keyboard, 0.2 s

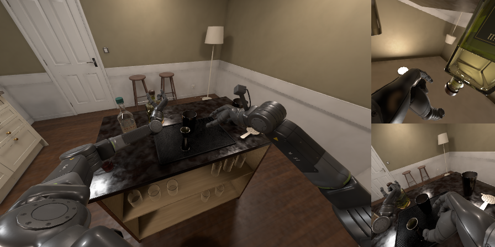R 108 306 435, -72 64 25, 33 0 94, 40, tips 15 9 124, 15 85 125, 6 44 74, -10 40 66, -21 39 59. L -178 295 687, -49 -60 63, -80 2 -60, 49, tips 15 -3 124, 15 -91 125, 7 -43 74, -10 -40 66, -22 -39 59. Camera 538, 0 60 80, 100 0 0

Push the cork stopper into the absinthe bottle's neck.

R> x1 L> d16 r14 s19
